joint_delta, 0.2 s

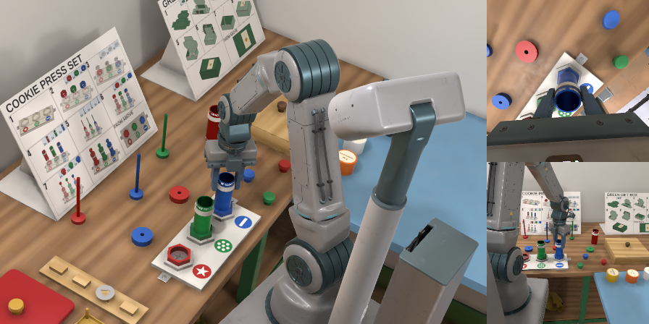R joints 10 16 -16 129 8 36 7, 396 -150 102, -1 0 -100, -63 -78 0, 43. Torso joints 532. Base. Camera -344 1019 1367, 39 -65 -65, -78 -61 13

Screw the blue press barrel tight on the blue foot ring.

R451506447501523499725489 B500500500
